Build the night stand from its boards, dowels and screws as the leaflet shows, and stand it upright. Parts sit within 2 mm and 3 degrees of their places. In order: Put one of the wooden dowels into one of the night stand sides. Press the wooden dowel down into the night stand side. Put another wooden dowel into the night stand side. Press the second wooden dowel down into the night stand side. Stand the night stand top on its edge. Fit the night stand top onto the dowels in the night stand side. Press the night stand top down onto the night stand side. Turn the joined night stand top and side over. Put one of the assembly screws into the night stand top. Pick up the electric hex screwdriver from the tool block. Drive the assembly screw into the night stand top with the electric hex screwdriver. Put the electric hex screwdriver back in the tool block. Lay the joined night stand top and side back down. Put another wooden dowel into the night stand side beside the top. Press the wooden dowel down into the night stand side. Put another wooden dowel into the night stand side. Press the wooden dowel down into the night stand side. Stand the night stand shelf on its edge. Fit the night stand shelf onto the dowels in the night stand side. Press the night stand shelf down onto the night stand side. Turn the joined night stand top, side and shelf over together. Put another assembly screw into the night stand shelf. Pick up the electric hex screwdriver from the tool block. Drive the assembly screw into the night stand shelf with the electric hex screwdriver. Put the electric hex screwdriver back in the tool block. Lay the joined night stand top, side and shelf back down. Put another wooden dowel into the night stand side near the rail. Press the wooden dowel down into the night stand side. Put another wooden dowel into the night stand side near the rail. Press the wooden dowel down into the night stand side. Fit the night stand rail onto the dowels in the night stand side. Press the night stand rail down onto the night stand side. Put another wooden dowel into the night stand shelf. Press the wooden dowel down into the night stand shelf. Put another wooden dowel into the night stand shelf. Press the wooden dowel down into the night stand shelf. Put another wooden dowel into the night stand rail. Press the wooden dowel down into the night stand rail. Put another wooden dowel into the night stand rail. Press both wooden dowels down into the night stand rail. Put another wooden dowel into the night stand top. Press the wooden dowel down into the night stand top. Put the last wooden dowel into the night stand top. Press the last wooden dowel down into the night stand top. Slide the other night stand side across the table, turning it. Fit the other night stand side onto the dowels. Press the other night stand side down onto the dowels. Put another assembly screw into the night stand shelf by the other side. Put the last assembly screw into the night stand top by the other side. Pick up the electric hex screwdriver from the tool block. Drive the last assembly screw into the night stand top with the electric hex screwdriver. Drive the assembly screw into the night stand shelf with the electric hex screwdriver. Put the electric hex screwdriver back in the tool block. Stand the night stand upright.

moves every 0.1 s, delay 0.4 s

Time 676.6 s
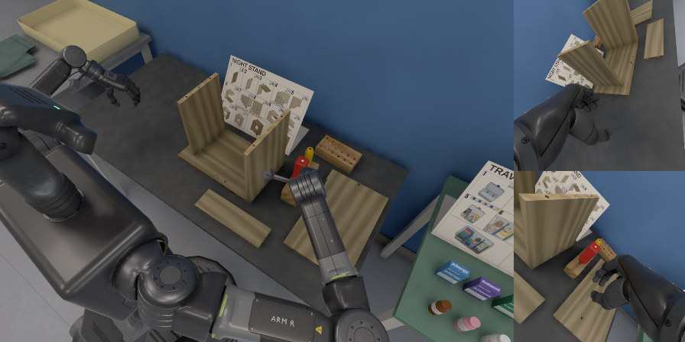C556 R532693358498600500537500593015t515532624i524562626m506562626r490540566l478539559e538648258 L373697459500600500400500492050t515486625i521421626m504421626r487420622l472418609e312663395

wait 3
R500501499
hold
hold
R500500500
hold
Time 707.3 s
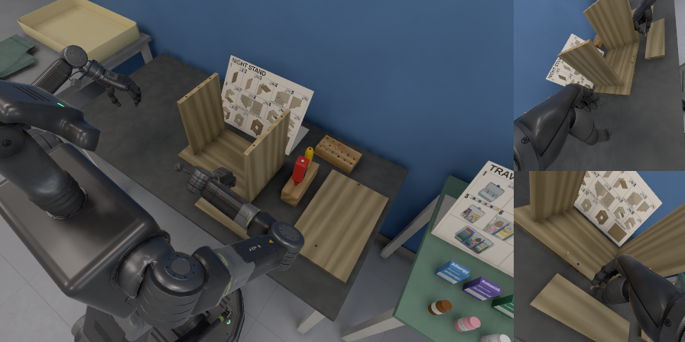C556 R464736389498600499553502585000t515540624i524554625m506555625r490540564l479539558e513686314 L374697460500600500400500492050t515486625i521421626m504421626r487420622l472418609e313663395

R505517524e484500512
R504514514
R503510505
hold
R501501499
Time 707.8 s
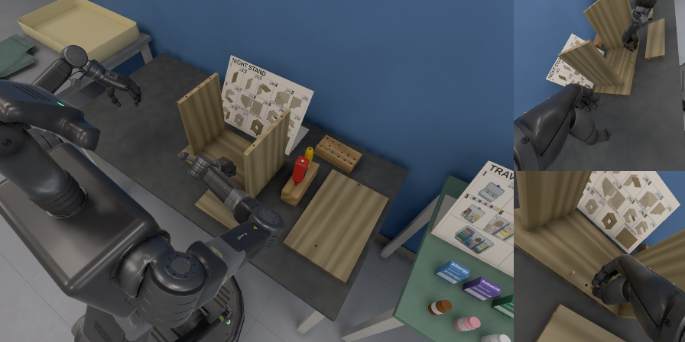C556 R464748409500600499554501584000t515540624i524554625m506555625r490540564l479539558e501688326 L374697460500600500400500492050t515486625i521421626m504421626r487420622l472418609e313663395

hold
hold
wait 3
R500499499
hold
hold
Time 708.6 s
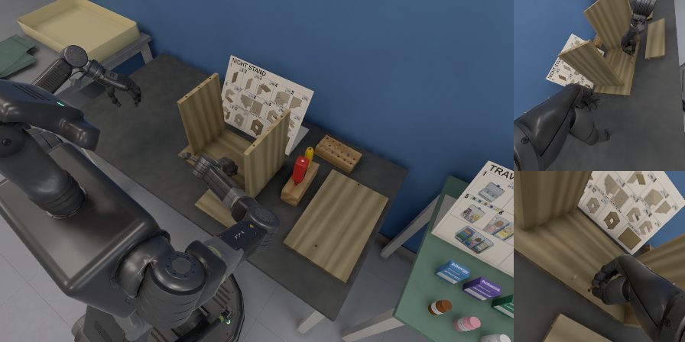C556 R465752411500600499554501584000t515540624i524554625m506555625r490540564l479539558e498688327 L374697460500600500400500492050t515486625i521421626m504421626r487420622l472418609e313663395

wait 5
R500501498500500502500
R500502497499500503500
R500502497499500503500
hold
R501500499
hold
hold
hold
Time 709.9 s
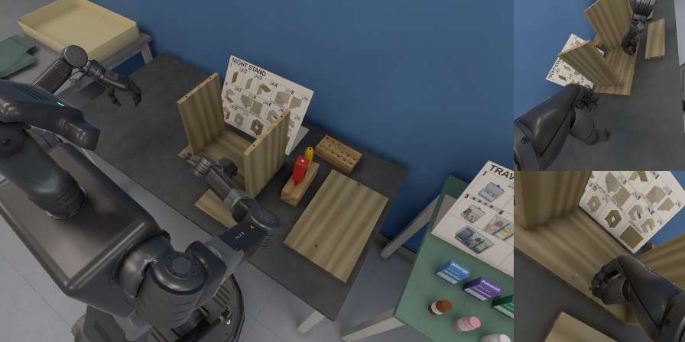C556 R464752411497600499554503584000t515540624i524554625m506555625r490540564l479539558e499689327 L374697460500600500400500492050t515486625i521421626m504421626r487420622l472418609e313663395

R500500499
R500502499
R500503499
R501503499
R501503499
R501505499
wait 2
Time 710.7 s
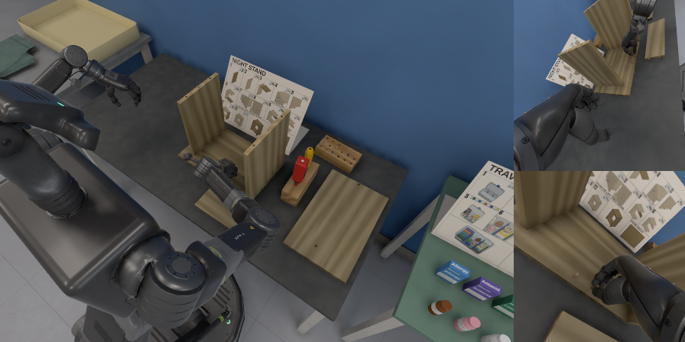C556 R464753411497600498554503584000t515540624i524554625m506555625r490540564l479539558e498689326 L374697460500600500400500492050t515486625i521421626m504421626r487420622l472418609e313663395

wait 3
Rt500500499i500501500m500501500
Rt500497500i500503500m500503500r500500501
Rt500493500i500507500m500507500r500500502l500500501
Rt500492500i500507500m500507500
Rl500500501
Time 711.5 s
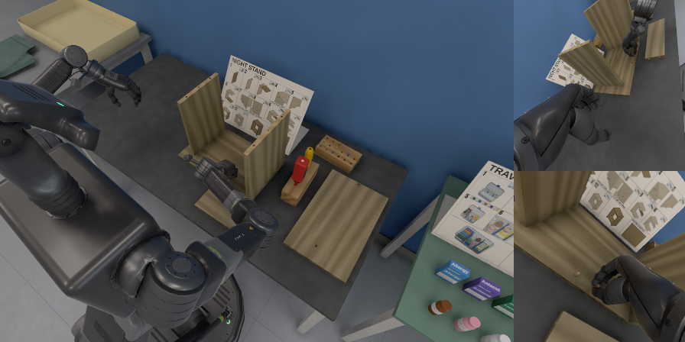C556 R464755411497600499554503584000t515540625i524554625m506554625r490540564l479539558e498690326 L374697460500600500400500492050t515486625i521421626m504421626r487420622l472418609e313663395

hold
hold
hold
hold
hold
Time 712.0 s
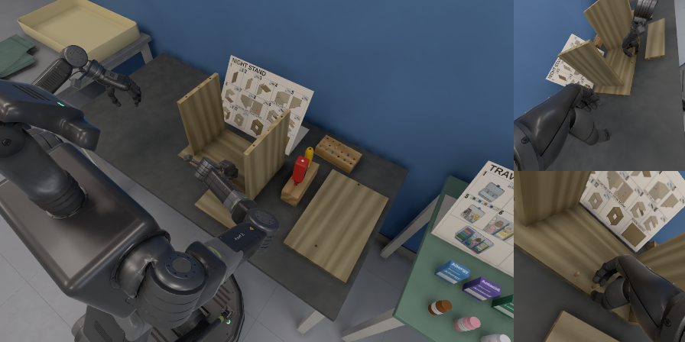C556 R464755410497600498554503584015t515532624i524562625m506562625r490540566l479539559e498690326 L374697460500600500400500492050t515486625i521421626m504421626r487420622l472418609e313663395

R500494499
R500490499501500498500
R501487495
R502490491501501497500
R502496490
R501504491
R501510493
R501514494
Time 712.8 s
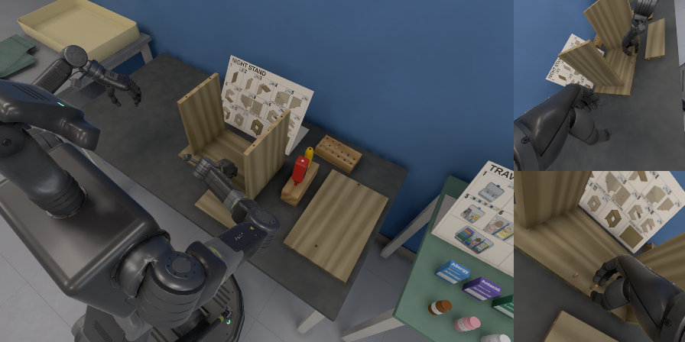C556 R464752410498600499554502584016t515531624i524562625m506562625r490540566l479539559e499689326 L374697460500600500400500492050t515486625i521421626m504421626r487420622l472418609e313663395

R502516494e499503498
R502517493i499498500
R502515493
hold
Ri499497500
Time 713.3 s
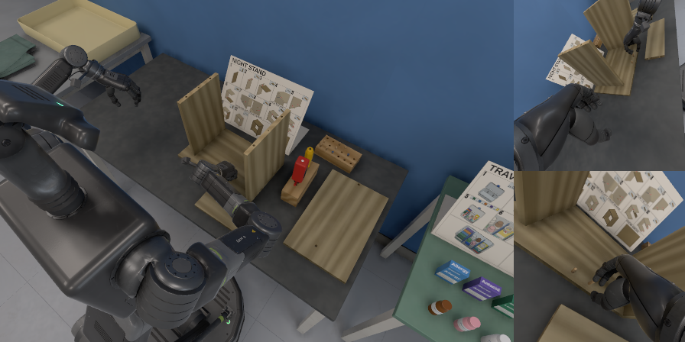C556 R465753407500600501555499584017t515531624i524564625m506562625r490540566l479539559e500690324 L374697459500600500400500492050t515486625i521421626m504421626r487420622l472418609e313663395

R502513493
hold
hold
hold
Ri499496500
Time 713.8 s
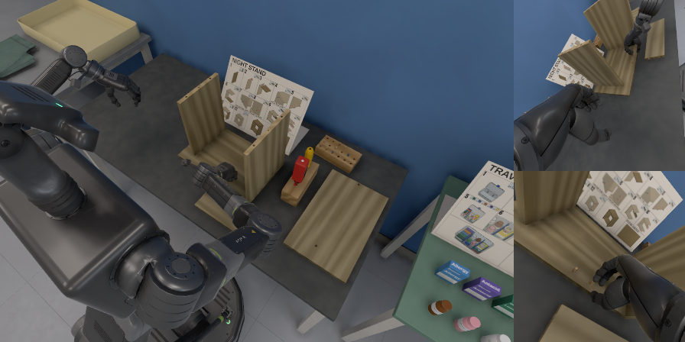C556 R465754407500600503555498584017t515531624i524564625m506562625r490540566l479539559e500690324 L374697459500600500400500492050t515486625i521421626m504421626r487420622l472418609e313663395

hold
hold
Ri499496500
R502511493t500494500i499503501m500506500
R501507495t500489500i499510501m500512500
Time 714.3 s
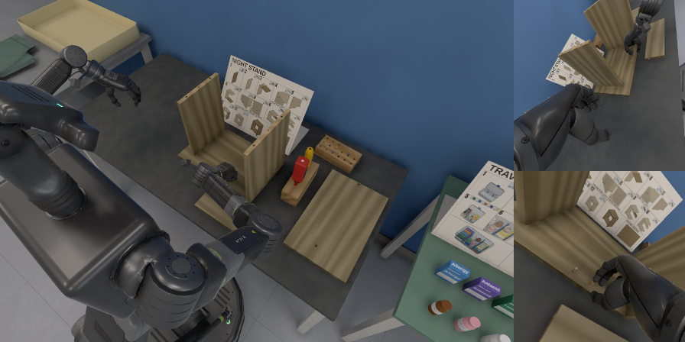C556 R465754407500600503555497584017t515531624i524563625m506562625r490540566l479539559e500691324 L374697459500600500400500492050t515486625i521421626m504421626r487420622l472418609e313663395

R501500497t500484500i499518500m500516500
R502490499497500500500t500483500i499525499m500517500
R499480494t500482500i500525498m500517500
R493481476500501500500t500482500i501517499m500517500
R489488457500502500500t500482500i501513500m500517500e513505482
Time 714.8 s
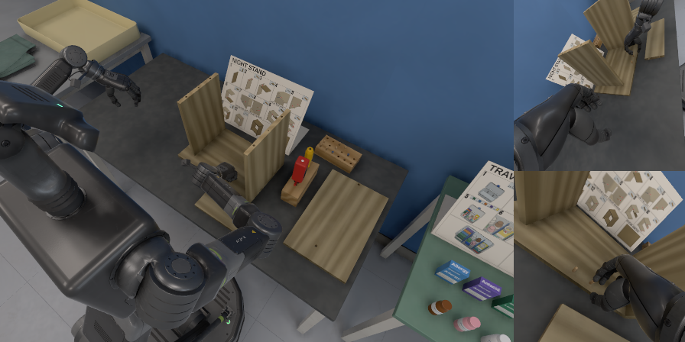C556 R464754407500600502555498584026t515526624i523566626m506568625r490540566l479539560e500691324 L374697459500600500400500492050t515486625i521421626m504421626r487420622l472418609e313663395

R489495446500502500500t500484499i501510500m500516500e514508476
R497499448499502500500
R508502455
R518504462
R524505468
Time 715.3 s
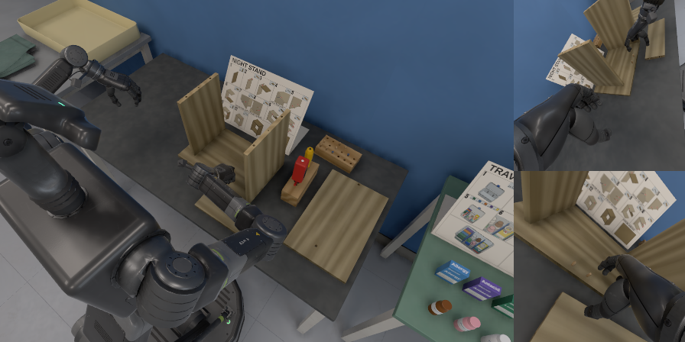C556 R462748399500600500556500583085t515498625i524599625m506596626r490540566l479539560e503691320 L374697460500600500400500492050t515486625i521421626m504421626r487420622l472418609e313663395

R523506473e519495474
R518505480e515495481
R512502487e510496488
R506501494e504499494
Re501499498
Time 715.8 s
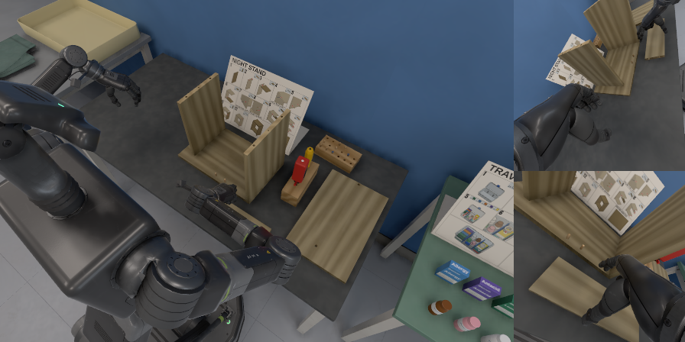C556 R466749378500600500557500582096t515488623i524605624m506606626r490540566l479539560e512693306 L374697459500600500400500492050t515486625i521421626m504421626r487420622l472418609e313663395

hold
hold
hold
hold
hold
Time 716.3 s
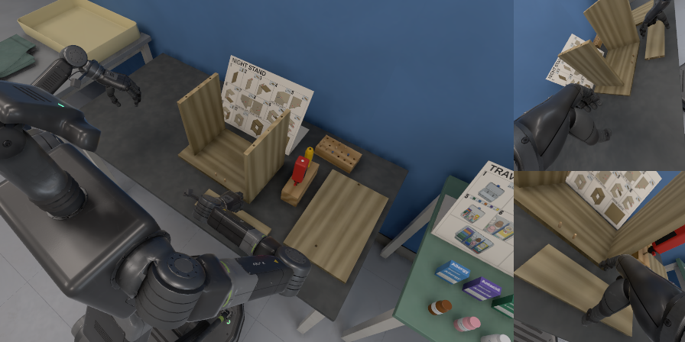C556 R471750372500600500557500582096t515488623i524605624m506606626r490540566l479539560e517691300 L374697459500600500400500492050t515486625i521421626m504421626r487420622l472418609e313663395

Ri499500500r500500501
Rr500497509l500500502
Ri498500500m499500500r499505534l501500523
Ri498500500m498500500r497543553l498521545
Rr499561544l491555542
R501499499r498554519l492559520
Rr498530501l495542497
Rr499514498l501516494
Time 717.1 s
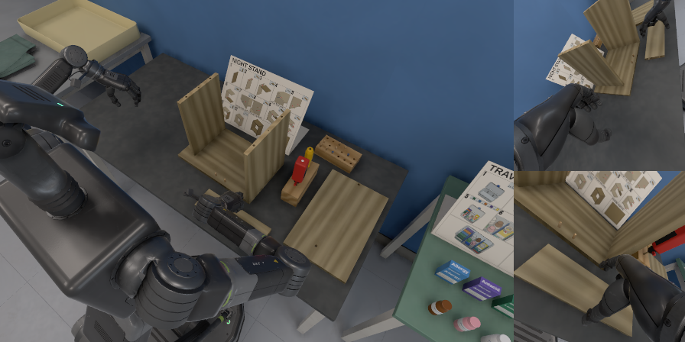C556 R471750372500600500557500582096t515488623i522605624m506606626r488539591l480537575e516691300 L374697459500600500400500492050t515486625i521421626m504421626r487420622l472418609e313663395

Rl501508496
hold
hold
hold
hold
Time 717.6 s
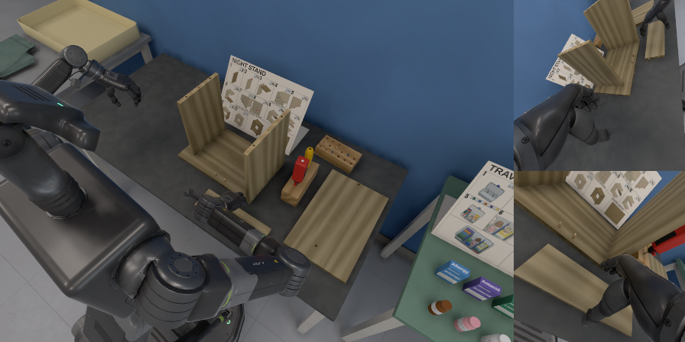C556 R471750372500600500557500582096t515488623i521605624m504606626r487606622l472602604e517691300 L374697459500600500400500492050t515486625i521421626m504421626r487420622l472418609e313663395

R501509501
R502517501501501500500
R502521501
R502519501
R501518500
R501515500e497503501
R500510499
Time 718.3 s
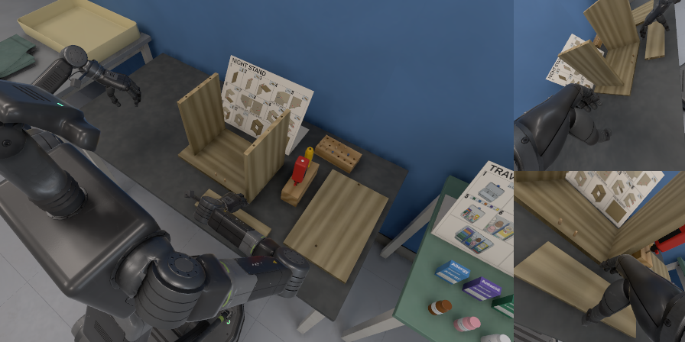C556 R472754373500600500558500582096t515488623i521605624m504606626r487607622l472603603e516692299 L374697459500600500400500492050t515486625i521421626m504421626r487420622l472418609e313663395

hold
hold
hold
Rt500507502i500498501m500497500r500497500l500498501
Rt500509501i500495501m500495500r500495500l500496502
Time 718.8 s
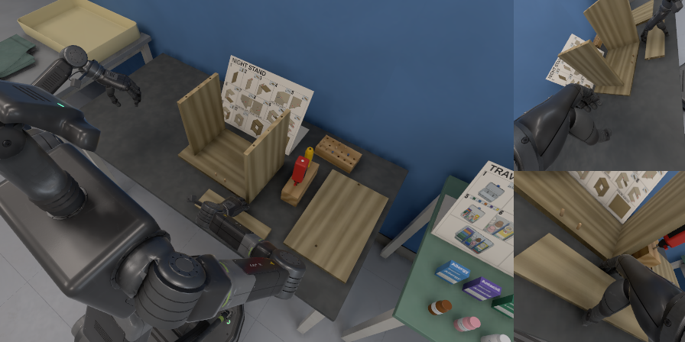C556 R472762373500600500558500582096t515488623i521605624m504606626r487607622l472603603e514694299 L374697459500600500400500492050t515486625i521421626m504421626r487420622l472418609e313663395

Rt500508501l500496502
Rt499500500i500494500m500496500r500496500l500495502
Rt500498500i500495500m500496500r500496500l500495502
Rt500498500i499500500m500496500l499495502
Ri500502500m500495500r500496500l499494501
Rm500495500r500496500l499496500
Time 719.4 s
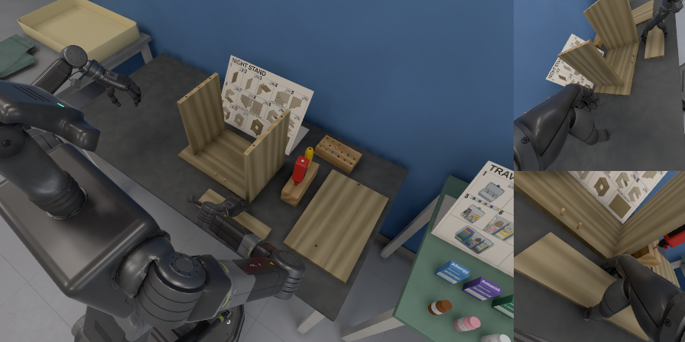C556 R472762373500600500558500582090t515496624i521600625m504601626r487602622l473597606e514694299 L374697459500600500400500492050t515486625i521421626m504421626r487420622l472418609e313663395

Rt500509502i500495501m500498500r500495500l500505498
Rt501531502i499484502m500494500l499510497
Rt502550497i499474501m500488499r500495500
Rt503556494i499472500m500485499r500493500
Ri500471500m500483499r501491501
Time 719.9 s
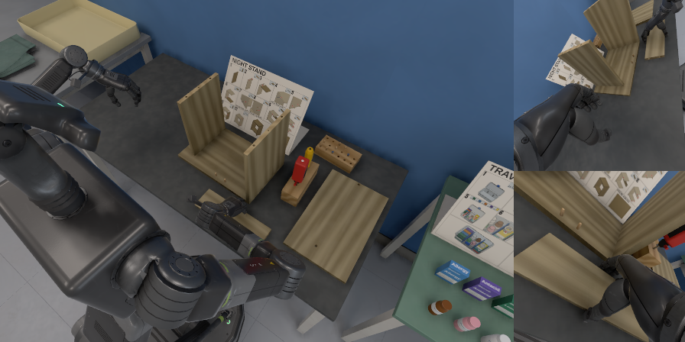C556 R472762373500600500558500582090t515492624i521600625m504596625r487596622l473584611e514694299 L374697459500600500400500492050t515486625i521421626m504421626r487420622l472418609e313663395

Rt502553493
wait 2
R501494500
R501488500
R501478501
R500470500
R500461499500499500500t500552493e510488506
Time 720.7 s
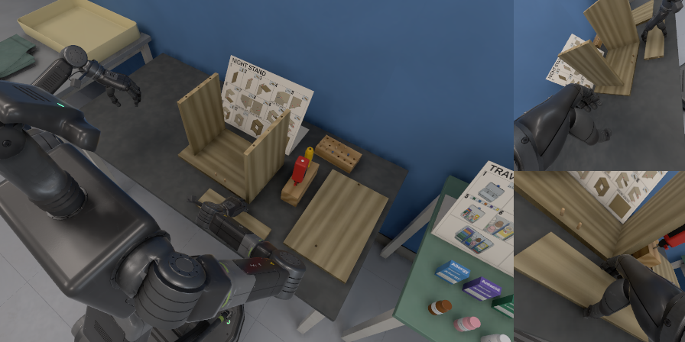C556 R472762373500600500558500582083t516498625i521597626m504597625r488597622l472594607e514694299 L374697459500600500400500492050t515486625i521421626m504421626r487420622l472418609e313663395

R499459497500498498500e510487508
R496468494502494493500e506491508
R493481491503490488500e500496507
R490489490504488485500e497499509
R490491492504488483500
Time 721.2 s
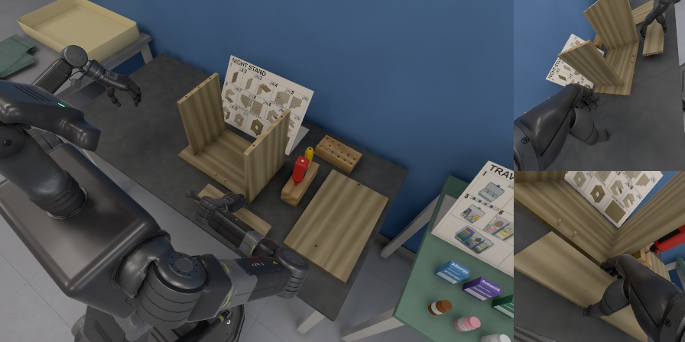C556 R472751373500600500558500582083t516498625i521597626m504597625r488597622l472594607e516692299 L374697459500600500400500492050t515486625i521421626m504421626r487420622l472418609e313663395

R489491495504488483500
R489490498504488484500
R488489499504487484500t499552493
R488490501504488484500
R488490503504488483500
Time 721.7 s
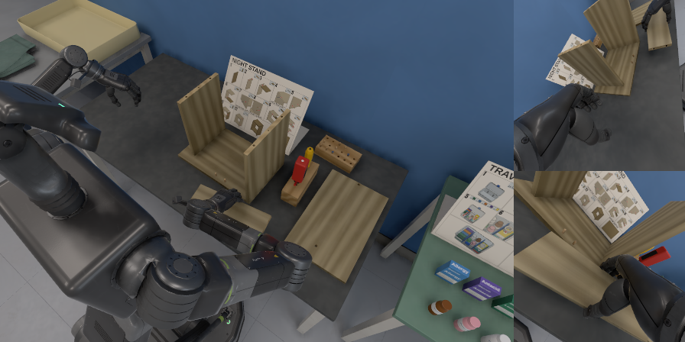C556 R469742370519598507543486589083t516498625i521597626m504597625r488597622l472594607e517689303 L374697459500600500400500492050t515486625i521421626m504421626r487420622l472418609e313663395

R489489504504488483500e490495522
R490489505504488483500
R490489506504489483500e490498516
R490489508504489483500e489504508
R490488508503489483500e490506504
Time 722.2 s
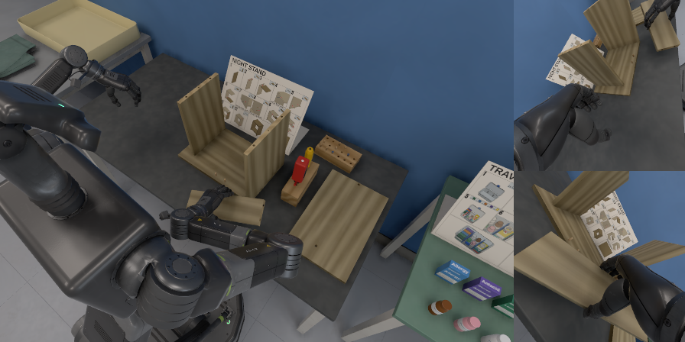C556 R464737370542589519519471594084t516498625i521597626m504597625r488597622l472594607e513689310 L374697459500600500400500492050t515486625i521421626m504421626r487420622l472418609e313663395

R491489508503488483500e492506502
R492489508504489483500t498552493m501483499e494505501
R493489509504489483500e495506498
R493489510504489483500e496507495
R495490511503489483500e498506494
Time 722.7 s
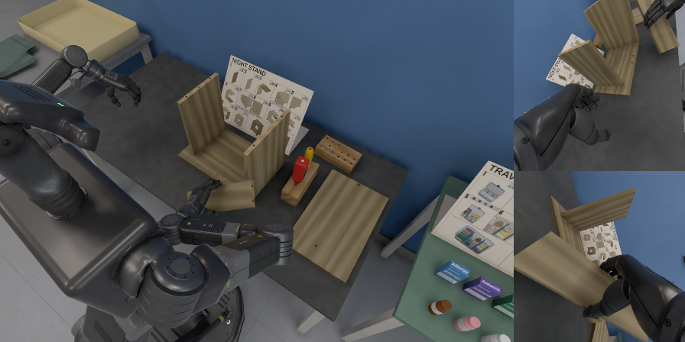C556 R460731375560572534491464593084t516498625i521597626m504597625r488597622l472594607e509689317 L374697460500600500400500492050t515486625i521421626m504421626r487420622l472418609e313663395

R496490511503489483500e500503496
R498490512503489483500e502500497
R499490514503488482500e504499497
R501491516503489482500e505498497
R502492518503489483500e506496500
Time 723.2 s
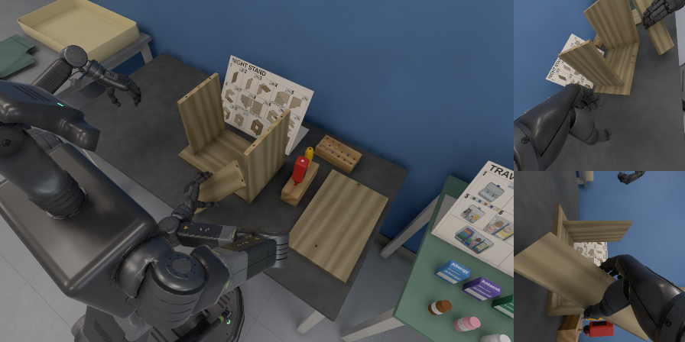C556 R456726380570551550464466587084t514498625i521596626m505597625r488597622l472594607e506692315 L374697459500600500400500492050t515486625i521421626m504421626r487420622l472418609e313663395

R503491522502489483500e506490506
R504492527502489483500t500551493
R506492533502489482500e506486511
R506493537502489483500e504487511
R507493539501491485500e502486514
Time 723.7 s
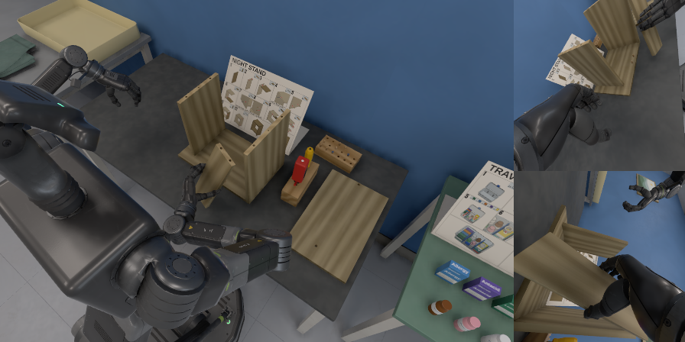C556 R456721388571527565440476576084t514498625i522596626m505597625r488597622l472594607e508691314 L374697459500600500400500492050t515486625i521421626m504421626r487420622l472418609e313663395

R506493536501493488500e500483518
R505496528500495492500
R503496520500496495500t501551494r500491501
R502498510
R501498503500499499500
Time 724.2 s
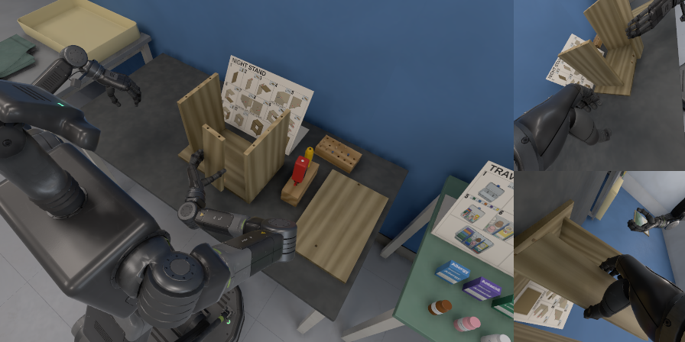C556 R458717405564506577423495564083t515498625i522596626m505597625r488597622l472594607e511685319 L374697460500600500400500492050t515486625i521421626m504421626r487420622l472418609e313663395

hold
hold
hold
hold
hold
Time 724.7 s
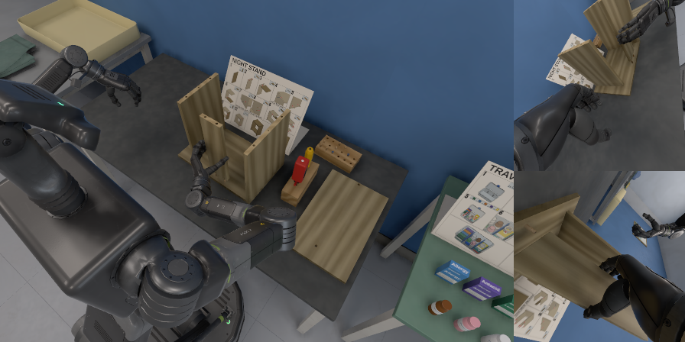C556 R459716414560501580420501560084t515498625i522596626m505597625r488597622l472594607e511681323 L374697460500600500400500492050t515486625i521421626m504421626r487420622l472418609e313663395

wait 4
R501499499
R501500499
R501502500
R500503500
R500503500t502551494m499483499
R500503499501500501500
R500503499
R500503499
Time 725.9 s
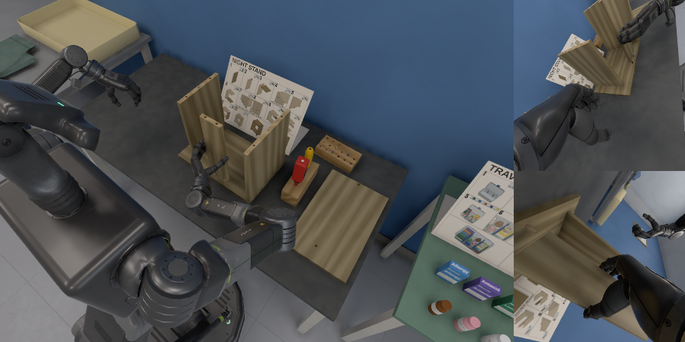C556 R459716414560500580420502560084t515498625i522596626m505597625r488597622l472594607e511681323 L374697460500600500400500492050t515486625i521421626m504421626r487420622l472418609e313663395

hold
R501501500
hold
Rt499551494
R500498499
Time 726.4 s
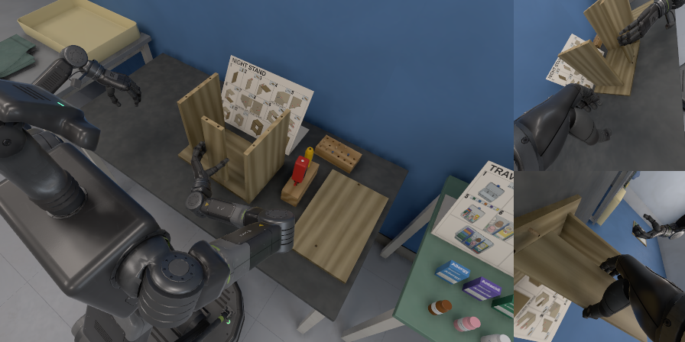C556 R459719414560500580420500560083t517498625i521596626m504596625r488596622l472594607e510682323 L374697460500600500400500492050t515486625i521421626m504421626r487420622l472418609e313663395

hold
hold
hold
Rt498551494i499471500
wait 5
Rt497551494
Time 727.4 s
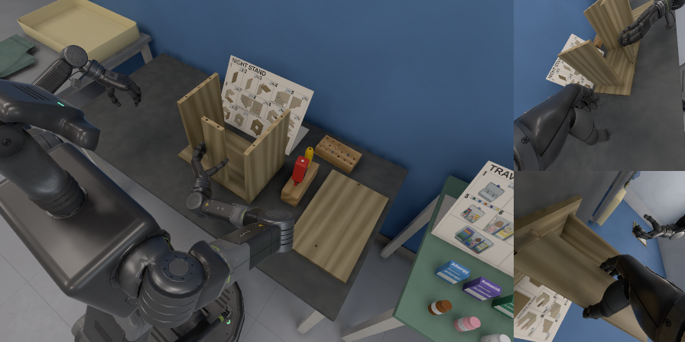C556 R459719414560500580420500560083t516498625i521596626m504596625r488596622l472594607e510683323 L374697460500600500400500492050t515486625i521421626m504421626r487420622l472418609e313663395

R501499499500500499500
R501499499499500499500
hold
R500498499
R500498499500500499500
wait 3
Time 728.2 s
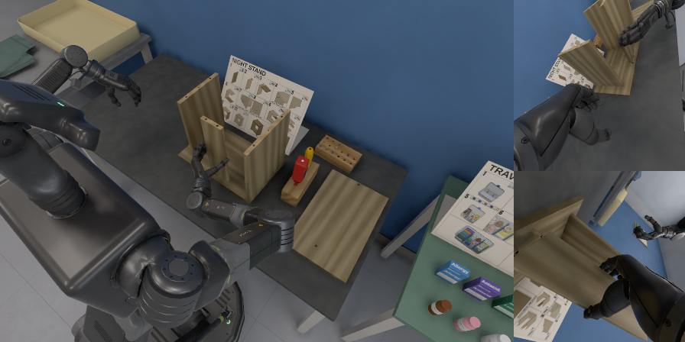C556 R459719414560501580420502560084t515498625i521596626m504596625r488596622l472594607e510682323 L374697460500600500400500492050t515486625i521421626m504421626r487420622l472418609e313663395

hold
hold
hold
hold
R500499500500500501500
hold
hold
R501499499501500500500
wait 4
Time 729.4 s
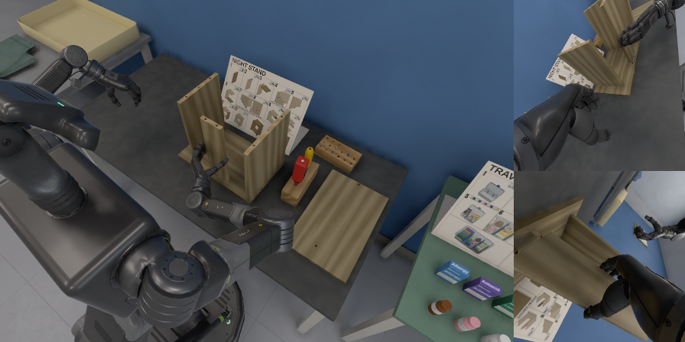C556 R459719414560501580420502560084t515498625i521596626m504596625r488596622l472594607e510682323 L374697460500600500400500492050t515486625i521421626m504421626r487420622l472418609e313663395

R500501499
R500502499
R500504499
R501504499
R500505499
R500505499
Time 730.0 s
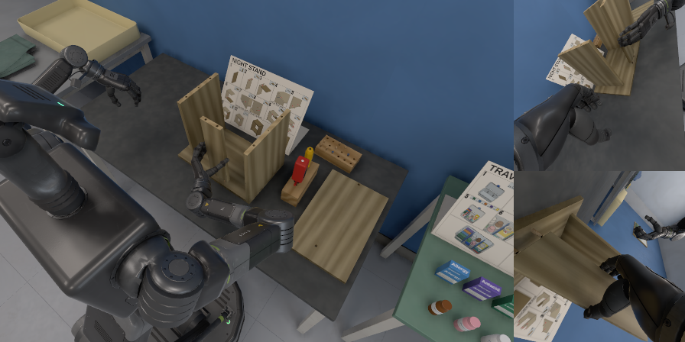C556 R459720414560500580420502560084t515498625i521596626m504596625r488596622l472594607e509683323 L374697460500600500400500492050t515486625i521421626m504421626r487420622l472418609e313663395

R501506499
R502506499t501550495m501483500
hold
R502504499499500500500
hold
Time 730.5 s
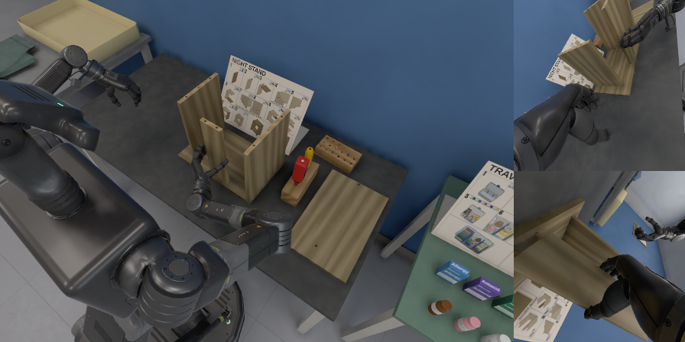C556 R459722414560500580420501560084t513498625i520596626m503597625r487597622l472594607e508684323 L374697459500600500400500492050t515486625i521421626m504421626r487420622l472418609e313663395

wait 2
Rt504550495r501492501 Le503507500
Re500498503 Le506514500
Lt500499500i500501500m500502500r500501500l500501500e509518500
L506494499499499500500t500497500i500502500r500502500l500503500e511517503
L514485497498498499500t500488499i500506499m500504499e509508506
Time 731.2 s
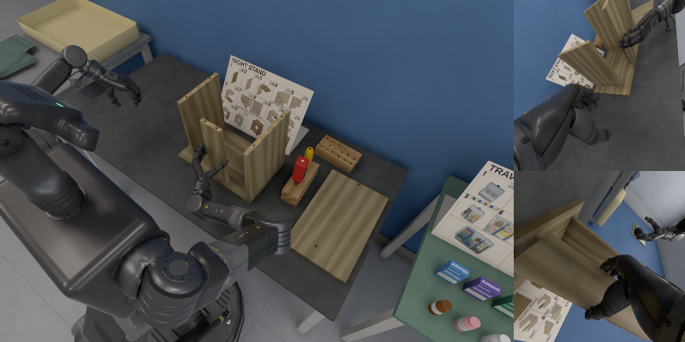C556 R458722414559499581419500559084t512497625i520596626m503596626r487597622l472594607e508684323 L374697459500600500400500492050t515486625i521421626m504421626r487420622l472418609e313663395

Rt505550495r500492500 L525474492496497498500t500496499i500502499m500502499
L534465488494497497500t500501500i501500500m500500499
L540462484493496498500m500499500
L544463482493495498500i500499501
L546467479493493500500
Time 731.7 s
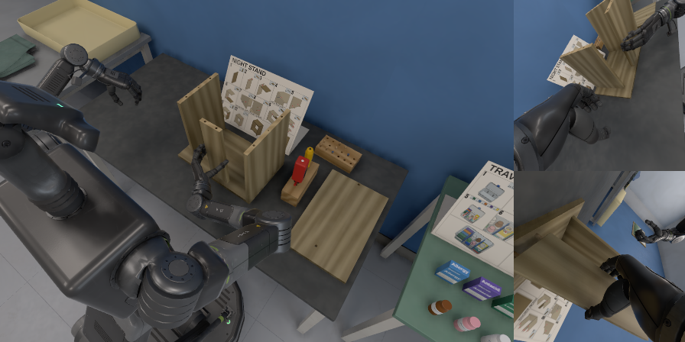C556 R458722414559499581419500559084t512497625i520596626m503596626r487597622l472594607e508684323 L377694458501600499400501490040t515479624i521425625m504424625r487422622l472421609e317669396

L548470477493493501500
L549473475494492503500
Rt506550495m501483499r501491501 L550476475496490503500
L552480474497488504500
L554483474499487505500
